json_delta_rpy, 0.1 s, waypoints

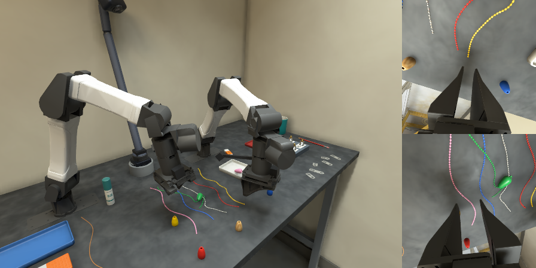R 294 -30 79, 7 17 -98, 5 98 18, 35. L 433 160 54, 2 2 -100, -27 96 2, 18. Camera 786 -318 476, -72 60 -36, 64 76 -2

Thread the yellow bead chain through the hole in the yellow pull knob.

{"right": {"position": {"x": 59.3, "y": -29.2, "z": -17.5}, "rotation": {"roll": -6.9, "pitch": 9.5, "yaw": -26.9}, "grip": 0.48}}
